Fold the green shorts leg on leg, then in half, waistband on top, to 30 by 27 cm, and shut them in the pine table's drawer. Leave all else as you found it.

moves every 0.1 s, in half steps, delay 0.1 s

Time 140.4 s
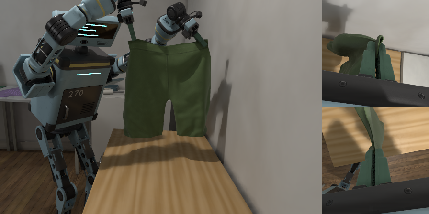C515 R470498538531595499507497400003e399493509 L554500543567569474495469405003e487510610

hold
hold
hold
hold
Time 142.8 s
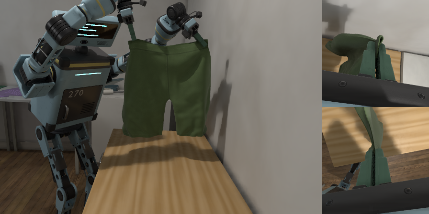C515 R470498538531595499507497400003e399493509 L554500543567569474495469405003e487510610

hold
hold
hold
hold
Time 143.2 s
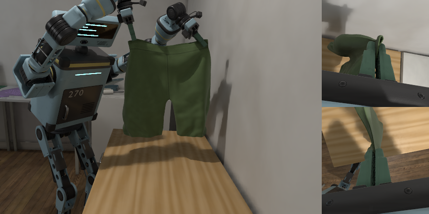C515 R470498538531595499507497400003e399493509 L554500543567569474495469405003e487510610

hold
hold
hold
hold
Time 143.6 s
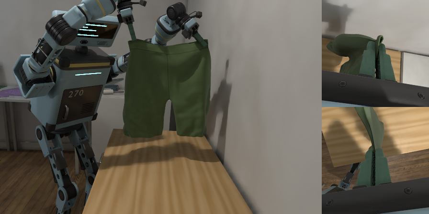C515 R470498538531595499507497400003e399493509 L554500543567569474495469405003e487510610

hold
hold
B495495500
B485488500
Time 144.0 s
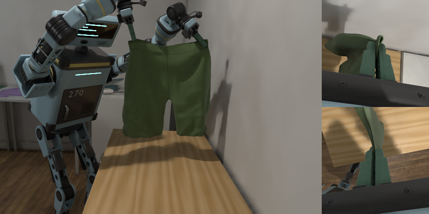C515 R470498538531595499507497400003e399493509 L554501542567569474495469405003e487510610

B477481500
B476480500
B482484500
B491493500
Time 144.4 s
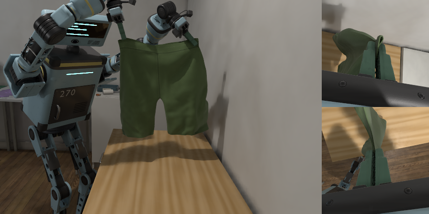C515 R456498538532595499507497400003e388493508 L540499542568569474495469405003e476510609

B497502500
B496509500
B491514500
B485518500
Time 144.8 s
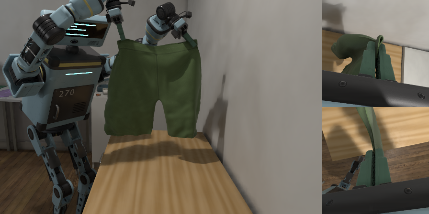C515 R458499539531595500507498400003e386493510 L541501544567570474495470405003e473510611

B480522500
B477526500
B475529500
B473532500
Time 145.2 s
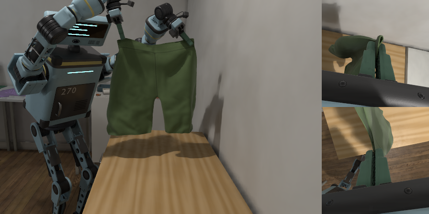C515 R455498554531595500507497400003e385493522 L539500558567569474495469405003e472510623

B471534500
B470535500
B469536500
B470536501
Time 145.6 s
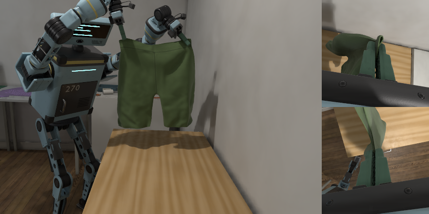C515 R454498574531595500507497400003e383493541 L538500578567569474495469405003e471510642

B471535501
B472533500
B474531500
B477527500
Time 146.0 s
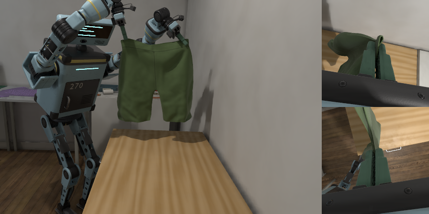C515 R453498594531595499507497400003e382493562 L537500598567569474495469405003e470510663

B480524500
B483520500
B487515500
B492509500
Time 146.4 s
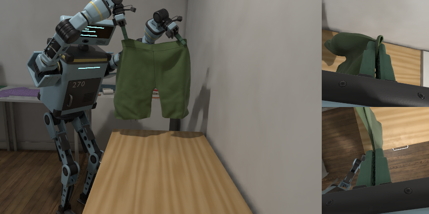C515 R452498607531595499507497400003e381493576 L536500611567569474495469405003e469510677

B496504500
hold
hold
hold
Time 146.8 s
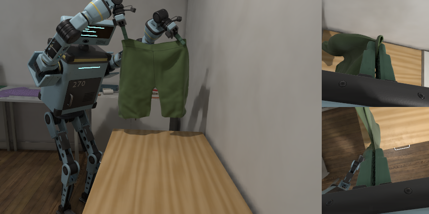C515 R452498609531595500507497400003e381493579 L535500613567569474495469405003e468510681

hold
hold
hold
hold
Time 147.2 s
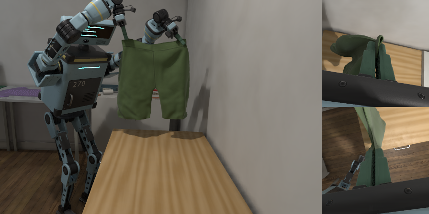C515 R452498609531595500507497400003e381493579 L535500613567569474495469405003e468510680

R507510510 L509512509502500499500
R515522521499500503500 L518522522503500496500
R520526526 L524526528503498496500
R523526527 L523526527
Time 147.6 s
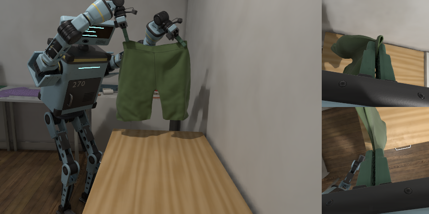C515 R454502612530595499507497400003e382494580 L538504616568569475495471405003e471512683

R519524524498502501500 L521526523503498496500
R516524523 L521524523
R516524523501500502500 L522524525504500498500
R517526525501500502500 L522526525504500498500
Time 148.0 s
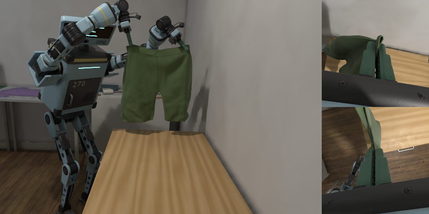C515 R458507617529596498506496400003e386496583 L542509622570568477496472404003e476518689

R519526524499500503500 L521524523503498496500
R517522520 L521522523
R509514513 L512514514
hold
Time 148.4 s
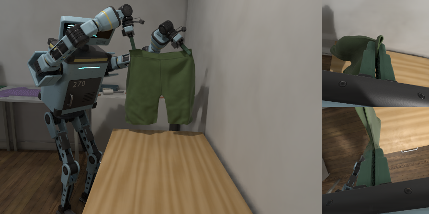C515 R462512622528596498506496400003e390498587 L547515627571567479496474404003e480522694

L499498498502500499500
hold
L501500502
hold
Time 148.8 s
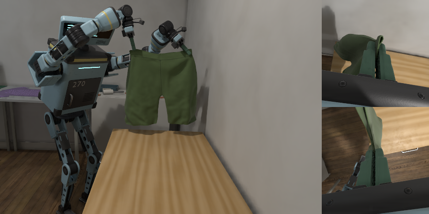C515 R462513622528596498506496400003e390498587 L547515626571567479496475403003e480523694

hold
hold
hold
hold
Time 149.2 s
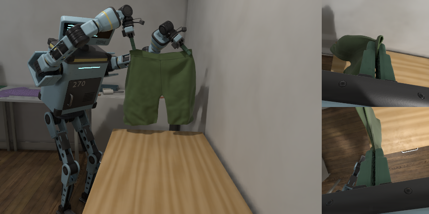C515 R462513622528596498506496400003e390498587 L547515627571567479496475403003e480523694

R500518487498500501500 L502518486
R501536472497500504500 L501536470498500501500
R503544462 L503546462
R501542463499502503500 L501542463498502501500
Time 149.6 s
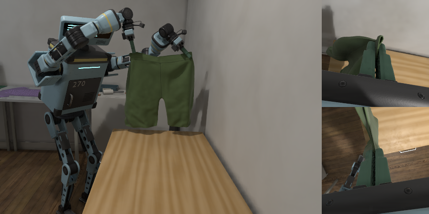C515 R462518618527596497506495400003e390500584 L547520623571567479496474404003e480525693

R501542466 L501542466
R500542469496500502500 L501540468498500501500
R501542466 L502542465
R502542465499500503500 L502542465498502501500
